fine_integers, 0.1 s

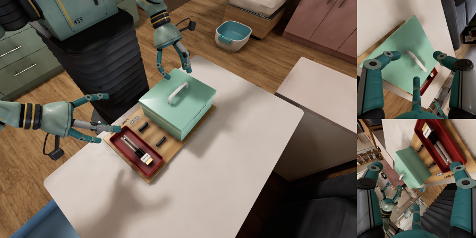R 475 -235 185, 35 68 -64, -87 -1 -49, 142, tips 0 -82 146, 71 41 146, -71 41 146. L 508 66 194, 59 -13 -80, 80 -4 60, 78, tips 0 48 147, 40 -23 147, -40 -23 147. Base. Camera 805 -278 610, -34 39 -86, 76 65 -1
47497,-23511,18537,-17709,14224,2109,14210,0,-8224,14598,7097,4129,14627,-7124,4088,14647,50828,6627,19427,18839,17394,4956,7792,0,4793,14731,4047,-2302,14743,-4031,-2296,14703,0,0,0

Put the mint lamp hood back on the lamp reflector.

47521,-23461,18546,-17719,14232,2103,14210,0,-8214,14603,7084,4133,14634,-7090,4107,14648,51816,12116,22047,18846,17403,4936,12707,0,7552,14633,6551,-3809,14645,-6536,-3799,14605,2,-4,-1
